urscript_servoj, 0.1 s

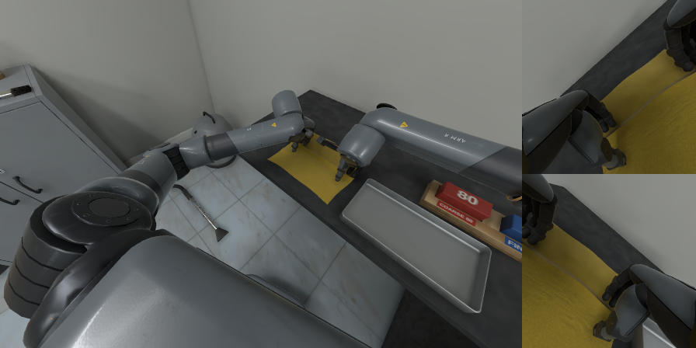R joints 79 48 -76 99 -129 83 -89, 573 -62 16, 1 -1 -100, 94 -35 2, 36, tips 16 7 123, 25 61 124, 6 58 125, -13 55 121. L joints 42 44 -43 103 40 -68 35, 642 112 16, 3 0 -100, -94 35 -2, 40, tips 17 -4 123, 25 -59 124, 6 -60 124, -13 -56 121. Torso joints 532. Base. Camera 116 33 479, 55 27 -79, 44 -90 0
servoj([1.3727, 0.8453, -1.3281, 1.7236, -2.2601, 1.4507, -1.5541]) # right
rq_move(160) # right
set_thumb([0.016, 0.007, 0.123]) # right
set_index([0.025, 0.061, 0.124]) # right
set_middle([0.006, 0.058, 0.125]) # right
set_ring([-0.013, 0.055, 0.121]) # right
servoj([0.7390, 0.7642, -0.7577, 1.7997, 0.6953, -1.1948, 0.6032]) # left
rq_move(149) # left
set_thumb([0.017, -0.004, 0.123]) # left
set_index([0.025, -0.059, 0.124]) # left
set_middle([0.006, -0.060, 0.124]) # left
set_ring([-0.013, -0.056, 0.121]) # left
set_torso([0.532])
set_base([0.000, 0.000, 0.0000])

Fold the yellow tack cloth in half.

servoj([1.3715, 0.8416, -1.3316, 1.7108, -2.2670, 1.4431, -1.5589]) # right
rq_move(208) # right
set_thumb([0.016, 0.013, 0.124]) # right
set_index([0.025, 0.057, 0.124]) # right
set_middle([0.006, 0.053, 0.124]) # right
set_ring([-0.012, 0.049, 0.121]) # right
servoj([0.7410, 0.7574, -0.7624, 1.7854, 0.6910, -1.1840, 0.5993]) # left
rq_move(196) # left
set_thumb([0.017, -0.007, 0.123]) # left
set_index([0.025, -0.055, 0.124]) # left
set_middle([0.006, -0.055, 0.124]) # left
set_ring([-0.012, -0.050, 0.121]) # left
set_base([0.000, 0.000, 0.0002])
